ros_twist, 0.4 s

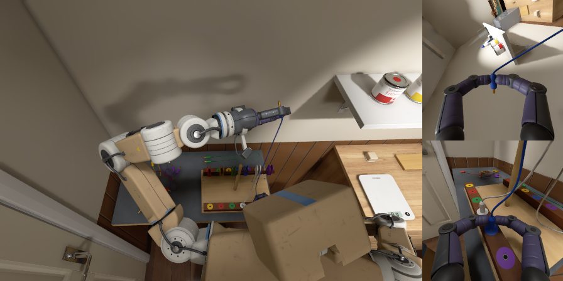R 273 46 62, 25 92 -30, 97 -25 2, 5, tips 0 -12 129, 0 9 129. L 307 56 616, 45 -89 -9, 41 29 -87, 4, tips 0 12 129, 0 -9 129. Base. Camera -75 182 1012, 57 9 -82, 15 -99 0

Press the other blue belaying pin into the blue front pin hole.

right_twist: {linear: {x: -0.002, y: -0.001, z: -0.025}, angular: {x: 0.00, y: 0.00, z: 0.00}}
right_gripper: {position: 0.000}
right_thumb: {thumb_x: 0.000, thumb_y: 0.000, thumb_z: 0.000}
right_index: {index_x: 0.000, index_y: 0.000, index_z: 0.000}
left_twist: {linear: {x: 0.000, y: 0.000, z: 0.000}, angular: {x: 0.00, y: 0.00, z: 0.00}}
left_gripper: {position: 0.000}
left_thumb: {thumb_x: 0.000, thumb_y: 0.000, thumb_z: 0.000}
left_index: {index_x: 0.000, index_y: 0.000, index_z: 0.000}
cmd_vel: {linear: {x: 0.000, y: 0.000}, angular: {z: 0.000}}
